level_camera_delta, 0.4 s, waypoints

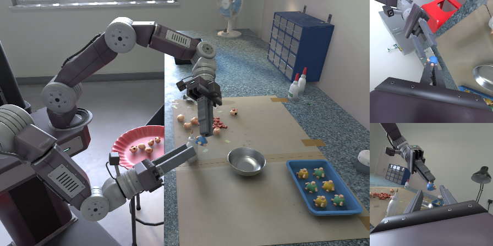R -3 438 542, 86 -23 46, 30 -49 -82, 52. L 51 401 583, -1 52 -85, 64 66 39, 9. Camera 1361, -1 54 84, 100 2 0

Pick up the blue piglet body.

R538491519502499500500 L500500500500500500491
